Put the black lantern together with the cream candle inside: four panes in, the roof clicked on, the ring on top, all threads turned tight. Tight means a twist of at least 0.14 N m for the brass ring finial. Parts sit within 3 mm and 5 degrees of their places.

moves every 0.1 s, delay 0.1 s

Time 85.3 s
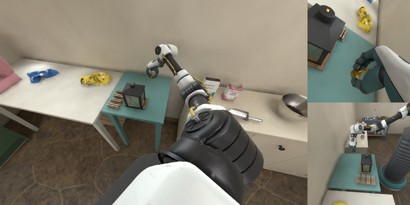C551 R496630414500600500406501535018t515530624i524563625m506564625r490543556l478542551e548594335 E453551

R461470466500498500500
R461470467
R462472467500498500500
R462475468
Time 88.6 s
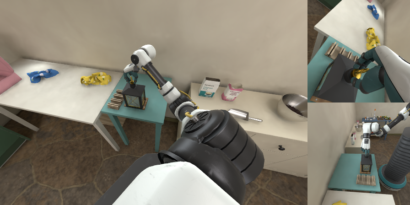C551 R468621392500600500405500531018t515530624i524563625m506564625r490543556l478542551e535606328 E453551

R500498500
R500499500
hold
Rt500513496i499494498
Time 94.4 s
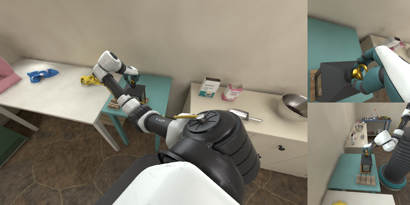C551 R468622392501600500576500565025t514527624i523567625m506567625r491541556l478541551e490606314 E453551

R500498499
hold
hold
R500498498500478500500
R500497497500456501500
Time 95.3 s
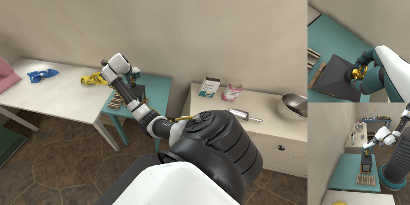C551 R468622392501600499500501600027t515526624i523567625m506567625r490540561l478540555e506616312 E453551

R500498499500441501500r500500502l500500502
R500498499500442501500r500500502
R501498498500442501500r500500502
R500498498500441500500t500504500i500496500m500496500r500500503l501499503
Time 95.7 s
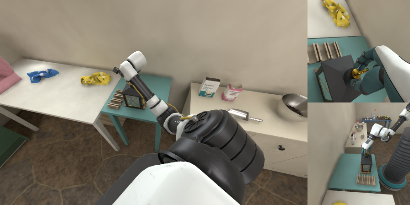C551 R468622392501600500438501578027t515526624i523567625m506568625r490540563l478540557e528613321 E453551

R500499499499440500500t501511498i500496499m500495499r500500501l501500502
R500498500499445501500t500502500i500498500m500498500r500500502l501500502
R500498500499480502500t501511497i499495499m500495498r500500499l501500500
R500498499500523501500t501524491i498488496m500489495r500500497l500500497
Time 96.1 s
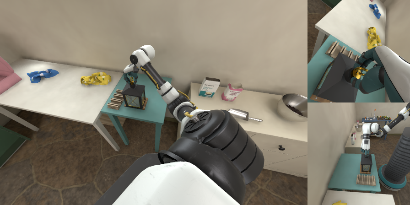C551 R468622391501600500401501515021t516529624i524565625m506565625r490540566l479539559e533604330 E453551

R500498498500552500500t502530487i498485495m499487494
R500497498500560500500t502528488i498487495r500500497l501500497
R499497499500559500500t503529488i498485495m499487495r500500497l501501498
R499497499500559500500t503525491i498487496m500488496l501501498
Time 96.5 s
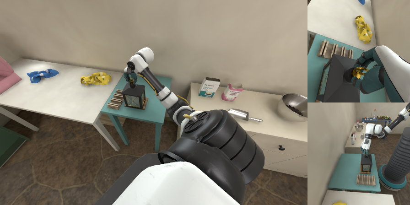C551 R468622391500600499428501570017t515532623i523564625m505564624r490540562l479539556e526614320 E453551

R499497500501559500500t502522492i499488496m501490496r500500497l500500498
R500497500500560499500t502519494i499491498m501491497l500500498
R500497499500560499500t502515495i499493498m500494498r500501497l500500498
R499497499500560499500t502511497i499495499m500496499l500501498
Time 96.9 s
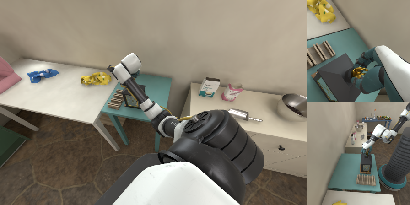C551 R468622392499600499498501600018t514531624i524563625m506564625r490540559l479540553e505616312 E453551

R499498499500560499500t501508498i499497499m500497499
R499497499500557499500t501506498i499498499m500498499
R500497499500524499500t501503500i500499500m500499500
R500497499500482499500t501500500i500501500m499500500l500499501
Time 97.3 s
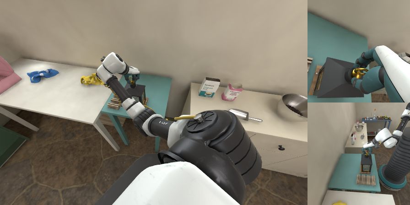C551 R468622392500600500568500574020t514530624i524564625m506565625r490541557l479541552e492608313 E453551

R501498498500451500500t501498500i500502500m500502500
R502498497500441500500i500503500
R502498498500440500500i500502500
R500498499500440500500
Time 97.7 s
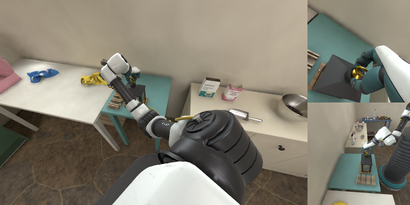C551 R468622392500600499505501600024t515527624i524567625m506567625r490541557l478540552e506616312 E453551

R499499499500441500500t500499500r500500502l501500501
R499499498500441500500
R500498498500441501500
R500498498499441501500t500501500i500499500m500498500r500499505l500499505
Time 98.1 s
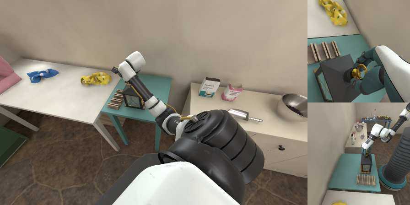C551 R468622392502600500441501581025t515527624i524567625m506567625r490541559l479540553e526614320 E453551

R501498498499440501500t501507499i499497500m500497499r500499507l500499506
R500498499499441501500t500500501i500500501m500499500
R499497499499471502500t501509498i499496499m500495498r499500502
R499497498499514501500t502523492i499488496m500488496r500501498l500501498
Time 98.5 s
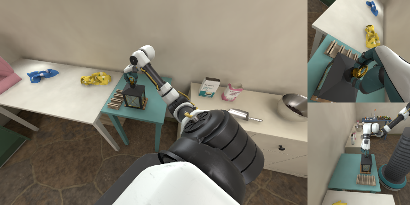C551 R468622392501600500401501516022t515529624i523566626m506565625r490540566l479539559e532604330 E453551

R500498497500547500500t504535485i498483494m499484493r500500497l501500497
R499497497501559500500t503530487i498486495m499488494r500500497l501501497
R499497498501560501500t504528489i498486496m499487495r500500497l501501498
R498497499501559501500t504523491i498488496m500488495r500500497l500500498
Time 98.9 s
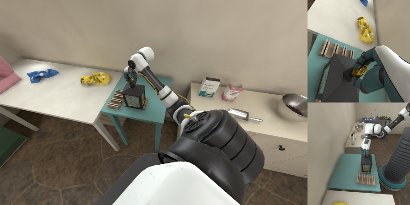C551 R468622391501600499426501567017t514531624i524564625m505563624r490540562l479540556e527613320 E453551

R498497499500559500500t503520493i499490497m501491497r500500497l500500498
R498497499500560499500t503515495i499493498m501493498r500500497l500500498
R499497499500560499500t502511497i499495499m500495499l500501498
R499497499500561499500t502508498i499497499m500497499r500500498
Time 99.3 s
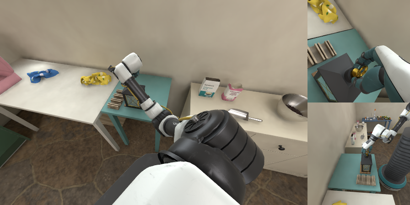C551 R468622392500600499503501600019t514530624i524564625m506563625r490540559l479540553e506616312 E453551

R499497499500561499500t501504499i500499499m500498499r500500499
R498497499500560499500t500501500i501500500m500500499r500500501l500499501
R499497499501547499500t500498500i500502500m500502500
R499497499501526499500t501498500i500503500m500503500
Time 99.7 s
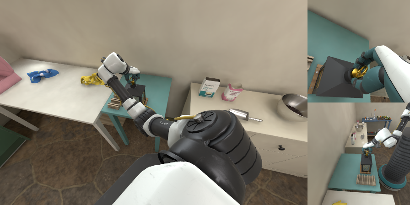C551 R468622392500600499571501571022t513528624i525565625m506566625r490540559l478540553e491607314 E453551

Ri500502500
hold
Rt500498500r500500501l500500501
R500498498500495500500r500500502l500500503
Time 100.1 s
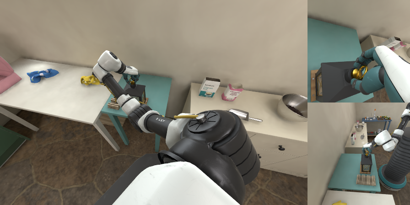C551 R468622392500600500576500565025t514527624i525567625m506567625r490540559l478539554e489605314 E453551

R500498498500476500500i499501500l501500504
R501499497500456500500t501500500r500500502l501500504
R502498497500444500500r500500502l500500502
R502498498500441500500r500500502l500500502
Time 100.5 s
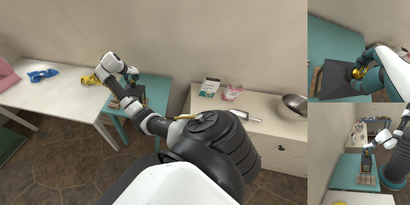C551 R468622391500600499546500589027t515526624i524568625m506567625r491540562l479539558e498613311 E453551

R502497499500442500500r500500502
R501498499500442500500r500500502
R500498498500442501500r500500502
R499499498500441501500
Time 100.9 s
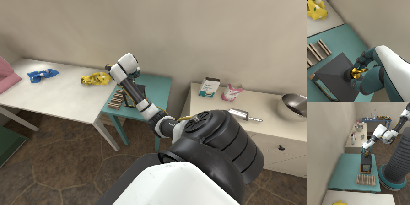C551 R468622392501600500471501596027t515526624i524568625m506567625r491540564l479539559e518616316 E453551

R500498498500441501500
R500498499499441501500t500504500i500497500m500497500
R501498499499441500500
R500498500499451501500i500497500
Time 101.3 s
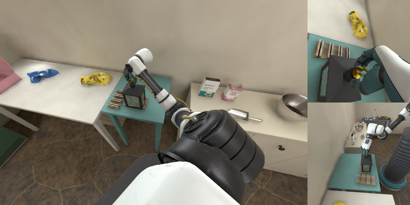C551 R468622391501600500408501538023t515529624i524566625m506566625r491540565l479539559e533608327 E453551

R500498499499489501500t500504499i500499500m500498499
R500498498499529501500t502517495i499493498m500492497r499501498l500500498
R500498497500553500500t503528489i498488496m499488495r500500497
R499497498501559500500t503522492i499491497m499490496l501500497
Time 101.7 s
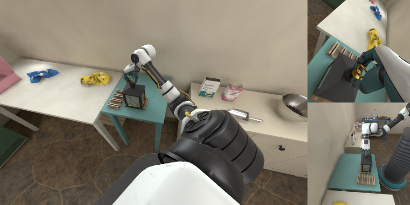C551 R468622391500600499414501552018t514532623i524565625m506565625r490540564l479539558e533610324 E453551

R499497498501560500500t503522492i498489497m500489496r500500497
R498497499501560500500t504522491i498488496m500488495r500500497l501501498
R499497499500560500500t504524491i498487496m500487495l500500498
R499497499500560499500t503521493i498488497m500488496r500500497l500500498
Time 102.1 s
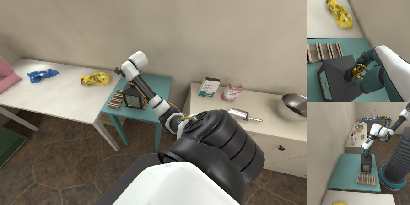C551 R468622391500600500466500594018t514532623i524565625m506564625r490540561l479540556e514617314 E453551

R499497499500560499500t503519493i498490497m500490496l500500498
R499497499500560499500t503517495i499492498m500491497r500501497l500501498
R499497499500560499500t503513496i499494498m500493498l500501498
R500497499500551499500t502508498i499496499m500496499l500500499
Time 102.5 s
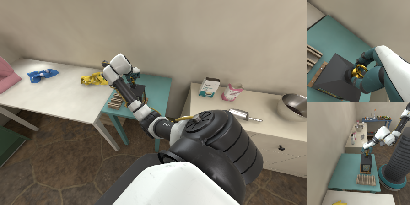C551 R468622392499600499552501585018t515531624i524564625m506564625r491541557l479541553e495611312 E453551

R500497499500511499500t500503500i499499500m500499500r500500501l500499501
R500497499500472500500t500499500i500501500m500501500
R501498498500447500500t500498500i500503500m500503500r500499501
R501498498501441500500
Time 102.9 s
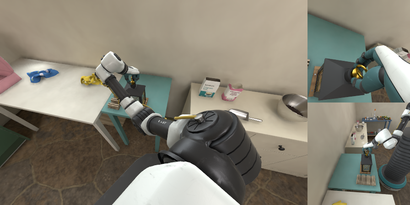C551 R468622392500600499547501588022t515529624i524566625m506566626r491541558l478540553e498613311 E453551

R501498498501441500500
R500498499501442500500i500499500
R500498499500441500500i500499500
R500498499500441500500t500499500r500500502l501500502
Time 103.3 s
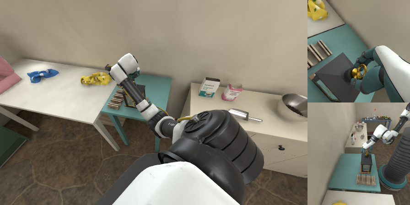C551 R468622392501600500462500592024t515528624i524567625m506568625r491540558l478540554e517616316 E453551

R500498498499441501500t500499500
R500498498499441501500t501500500m500499500r499500507l500500506
R501498499499441501500t501512497i499495499m500494498r499501505l500500504
R500497500499451501500t503526491i499488496m499488495r499501501l500500501
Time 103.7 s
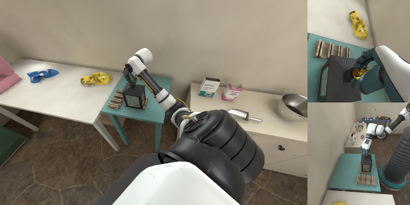C551 R468622391501600500412501547024t515528624i524566625m506567625r490540563l479539558e533608327 E453551

R500497499499489501500t500507498i500496499m500496498r500500501l500500501
R499497498500529501500t501518494i499491497m500491496r500500499l500500498
R499497497501553500500t502530487i498485495m500486494r500500497l501500497
R499497498500559500500r500500497l501501497
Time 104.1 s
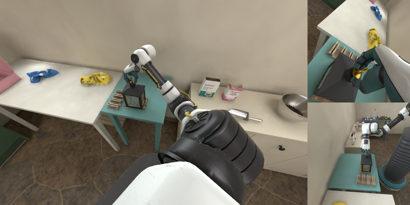C551 R468622391501600500410501543018t515531623i524564625m506565624r490540564l478539558e533610324 E453551

R499497499500560500500m499485494r500500497l501501498
R499497500500561500500t504527489i497487496r500500497l501501498
R499497500501561500500t504524491i497489497m499487495l500500498
R500497500501560499500t504520493i498491497m500489496r500501497l500500498
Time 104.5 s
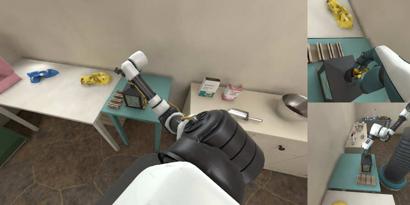C551 R468622391500600499467501594017t514532623i524563625m506565624r490540560l479541554e514617314 E453551

R500497499500560499500t504517495i498493498m500492498l500500498
R500497499500560499500t502510497i499496499m500495499
R500497499500560499500t500503499i499498499m500498499r500499501l500500501
R500497499500554499500t499499500i500501500m500501500
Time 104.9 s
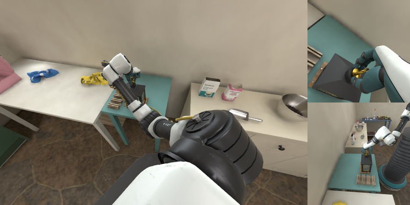C551 R468622392499600499544501590019t515531624i524564625m506565625r490541557l478540552e495611312 E453551

R500497499500535499500t499498500i500503500m500503500
hold
hold
Ri500499500m500499500
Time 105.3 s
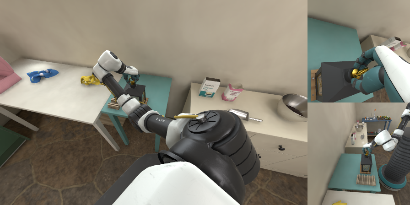C551 R468622392500600499576500565024t514528624i524567625m506568625r490540559l478540554e490605314 E453551

Ri500499500
Rt500500499m500499499
hold
R499499499
hold
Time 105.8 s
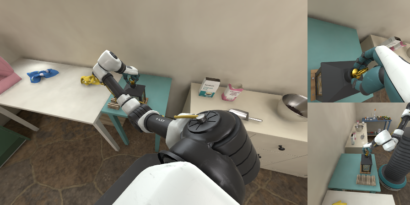C551 R467622392500600499576500565023t514528623i524566625m506567624r490540559l478540554e490605314 E453551

hold
R500498498501497500500
R500498498501479500500
R501499498500459500500
R502498498500445500500
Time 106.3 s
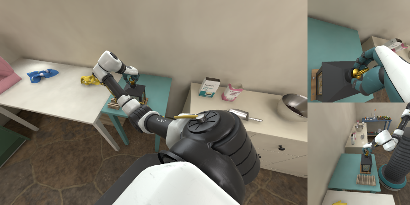C551 R467622392500600500557500582024t514528623i524566625m506567624r490540559l478540554e494610312 E453551

R502498498500443500500
R501498498501442500500
R500498499500442500500
R500498499500442500500
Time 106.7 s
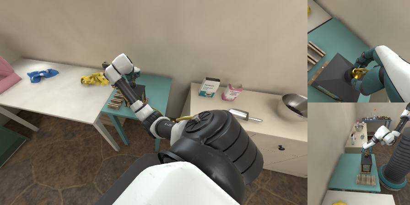C551 R468622392501600500484500599024t514528623i524566625m506567624r490540559l478540554e511617313 E453551

R500498499500442501500t500500501
R500498498500442501500
R501498499499442501500t501497501i500498500m500497501r500500507l501499506
R501498499499442500500t502511498i499494499m500495499r500500506l501499505
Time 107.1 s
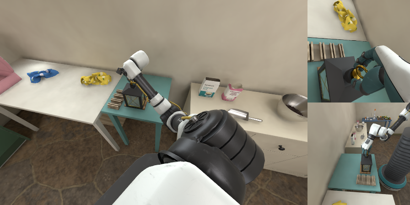C551 R467622391501600500420501560024t514527624i524566625m506566625r490540560l478540555e530611323 E453551

R500498500499449501500t504530489i498485495m499487495r500501502l501500502
R499497499500485501500t506544477i497477491m499480490r500500497l500500497
R499497498500525501500t504536482i497481492m499484492r500500497l501500497
R499497498500552501500t502530488i497484495m500487495r500500497l501500498
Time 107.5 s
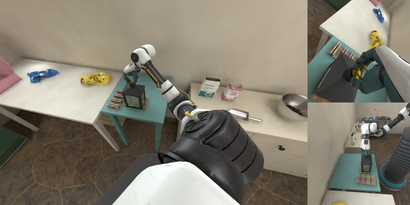C551 R468623391501600500407501537016t516531623i525563624m505563624r490540562l479540556e533607326 E453551

R499497498500558501500t502525490i497487496m500489496r500500497l501501498
R499497499500560500500t502521493i498489497m501492497l500500498
R499497499500559500500t501514496i498492498m500494498r500501497l500500498
R499497499500559500500t501510497i498494498m500496498l500500498
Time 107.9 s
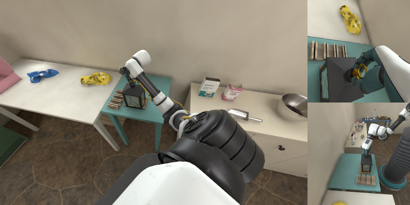C551 R467622391500600499457500590018t514530624i524563625m506564625r490540559l479540553e519616316 E453551

R499497499500559499500t502507498i499496499m500498499
R499498499500560499500t502505499i499497499m501499500r499501499l500501499
R499497499500560499500t503507498m500498499r499501499
R500497499501560499500t503510498i499495499m500496499l500501499
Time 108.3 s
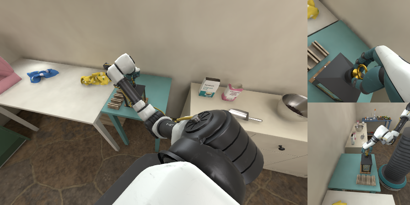C551 R467622392499600499532501595020t514529624i524564625m506565625r490541557l479541552e499613311 E453551

R500497499501553499500t502508498i499496499m500496499
R500497498501517499500t501502500i500499500m500499500
R500497498500476500500t500499500i500501500m500501500l500499501
R501498498500449500500t500497500i500503500m500503500
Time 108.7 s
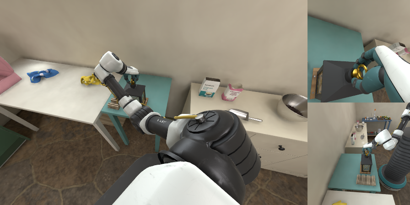C551 R468622392500600500563500578021t514529624i524564626m506565625r490542556l478541551e494610312 E453551

R501497498501443500500
R501498498501443500500
R500498499501442500500t500499500i500501500r500500502l501500502
R500499499500442500500i500501500l501498503
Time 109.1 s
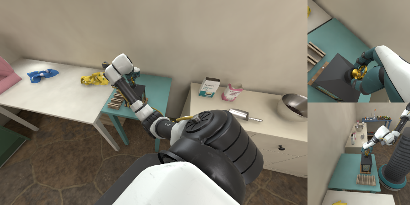C551 R467622392500600500494500600026t514527624i524567625m506568625r490542557l478540552e511617313 E453551

R500498499500442500500t501499500r500499506l501499505
R501498498500442500500r500500504
R501497498500442500500t501504500i500496500m500496500r500499506l500500504
R501498499499442501500t501513497i499493498m500494498r500499503l500500502
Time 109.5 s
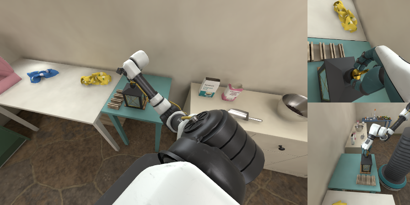C551 R467622392501600501426500567027t515526624i524567625m506568625r490541562l479539557e530611323 E453551

R500498500499449501500t500503500i500497500m500497500r500499503l500500502
R500498500499485501500t501513496i499494498m500494497r500501500l501500500
R499498499500526501500t501524491i499487496m500488495r500500497l501500497
R499498498500551500500t502531487i498485494m499486494r500500497
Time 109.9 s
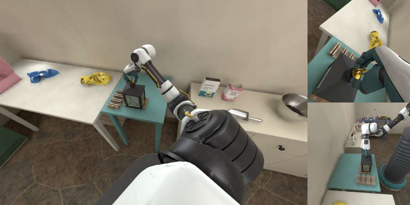C551 R467622391501600500404501529019t516529624i523564625m506564624r490541565l479539559e533607326 E453551

R499497498500558501500t502529488i498486495m499488495r500500497
R499497499500559500500t503528489m499487495r500500497l501501498
R499497500500559500500t504524491i498488496m500488495l501501498
R499497500500560500500t504520493i498490497m500490496r500500497l500501498
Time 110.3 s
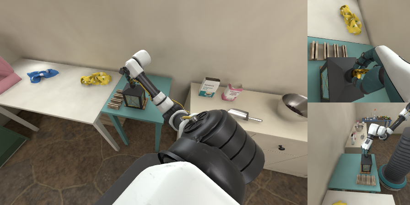C551 R467622391500600499457501590017t514531623i524562625m505564624r490540560l479540555e519616316 E453551

R500497500501560500500t504517495i498492498m501492497r500501497l500500498
R500497499501560499500t503514496i498494498m501494498l500500498
R499497499500560499500t502509498i499496499m500496499
R499497499500560499500t500504499i500498499m499498499r500500501l500500501
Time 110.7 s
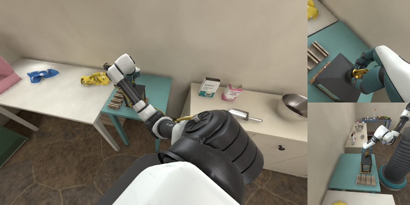C551 R467622392499600500523500597018t514530624i524563625m506564625r490541558l479540553e499614311 E453551

R499497499500555499500t500499500i500501500m499501500
R500497498501537499500t500498500i500503500m500503500r500499501
R500497498500517499500
hold
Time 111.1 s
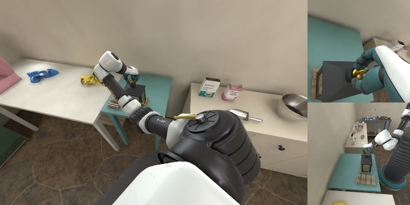C551 R467622392500600500575500566023t514528624i524565625m506567625r490540559l478540554e490606314 E453551

hold
Rm500499500
hold
R500498499501496500500
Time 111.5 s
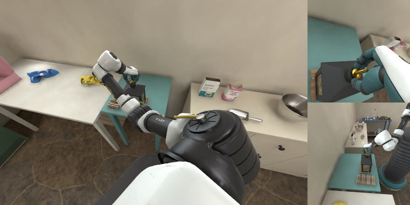C551 R467622392500600500576500565024t514528624i524566625m506567625r490540559l478540554e489605314 E453551

R500499498500478500500t501499500r500500502l500500502
R501499498500458500500
R502499498500445500500
R502498498501442500500
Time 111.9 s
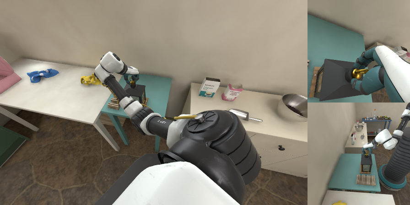C551 R468622392500600499539500592025t514527624i524566625m506567625r490540561l478540556e498613311 E453551

R501498498501441500500t500499500i500501500m500501500r500500502l501500501
R500498498500440500500r500500503l501499502
R500498499500441500500i500501500r500501503l501499503
R500498499500441500500i500501500r500500502l500500502
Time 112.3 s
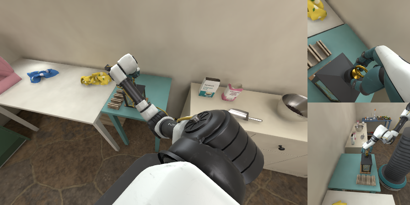C551 R468622392501600500472500596026t514526624i524567625m506567625r490540563l479539557e517616315 E453551

R500498498499441501500r500500502l500500502
R500498498499441501500t501504500i500497500m501496500
R501498499499441501500t502512498i499495499m500495498l501500500
R500498500500448501500t501503500i500497500m500497500l500500501
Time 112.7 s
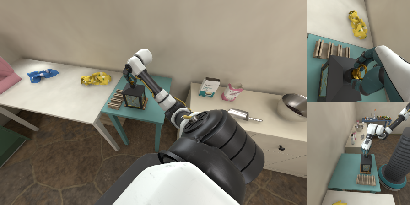C551 R467622391501600500412501548023t515528624i524566625m506566625r490540565l479539560e533608326 E453551

R500497499499485501500t501511497i499495499m500494498r500500499l500500499
R499497499500526500500t501525490i498487496m500487495r500500497l500500497
R499498498500553500500t501531487i498485495m499486494l501500497
R499497498501559501500t501523492i499490497m499490496r500500497l501501497
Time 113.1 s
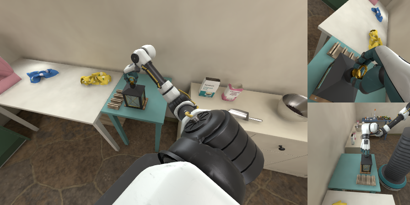C551 R468623391501600500413501550018t515531623i523563625m506564625r490540563l479539557e532610325 E453551

R499497499500560501500t502525491i498488496m500488495r500500497l501501498
R499497499500560500500t502523491i498489496l500500498
R499497499500560499500t502520493i498490497m500490496r500500497l500500498
R499497499500561499500t501516495i499493498m499492497l500500498
